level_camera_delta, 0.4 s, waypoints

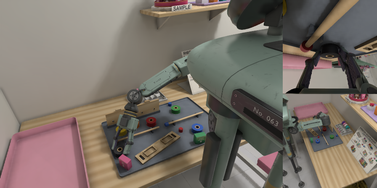R -141 636 599, -32 71 -63, 89 0 -45, 55. Base. Camera 668, -4 51 86, 100 7 0

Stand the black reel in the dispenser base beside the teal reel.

R504459511503501498489 B500500500
